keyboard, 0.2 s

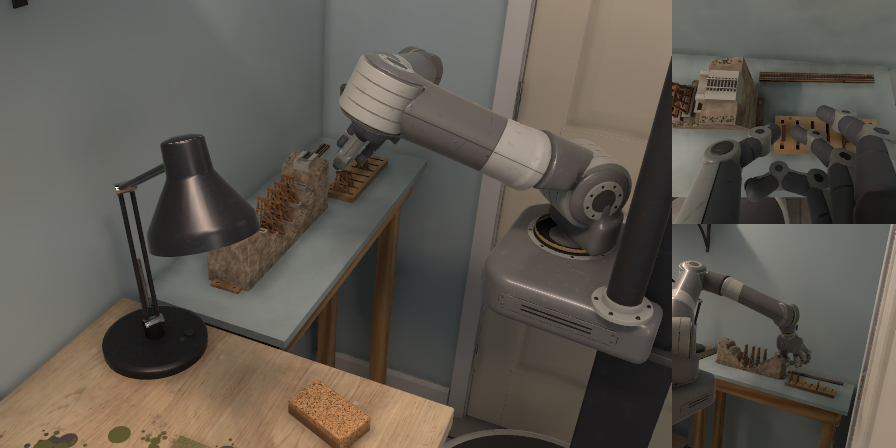R 38 725 1459, -49 83 26, 43 -3 90, 12, tips 0 -16 176, 30 51 178, 0 19 178, -30 -25 119. Base. Camera 1686, 1 52 85, 100 -3 0

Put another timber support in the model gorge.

> d1 f17 w1 x1
